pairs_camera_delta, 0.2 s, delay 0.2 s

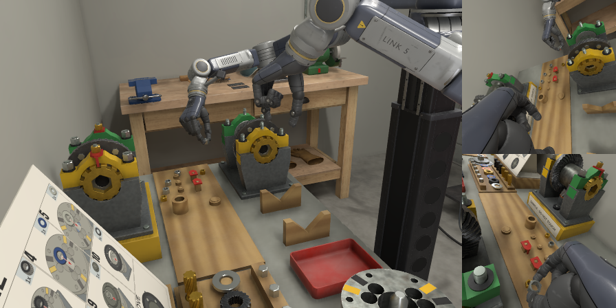R -83 -49 1151, 35 92 19, -52 35 -78, 7, tips 16 31 124, 16 60 125, 7 45 62, -10 42 56, -22 42 51. L 97 -73 717, 5 92 39, 73 23 -65, 27, tips 15 -17 124, 15 -76 125, 6 -43 74, -10 -40 66, -22 -39 60. Base. Camera 505, -5 -92 -39

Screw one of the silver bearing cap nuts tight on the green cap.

R: position x=+23 y=-54 z=-23 rotation rx=-1.1 ry=-15.9 rz=-6.9 grip=-7 thumb thumb_x=+1 thumb_y=+10 thumb_z=-3 index index_x=+1 index_y=-11 index_z=-4 middle middle_x=+0 middle_y=+0 middle_z=+0 ring ring_x=+0 ring_y=+0 ring_z=+1 little little_x=+1 little_y=+0 little_z=+0 | L: position x=+0 y=+0 z=+0 grip=-1 thumb thumb_x=+0 thumb_y=+0 thumb_z=+0 middle middle_x=+0 middle_y=+0 middle_z=+0 ring ring_x=+1 ring_y=+0 ring_z=+0 little little_x=+0 little_y=+0 little_z=+0 | base forward=+0 left=+0 turn_left=+0.0
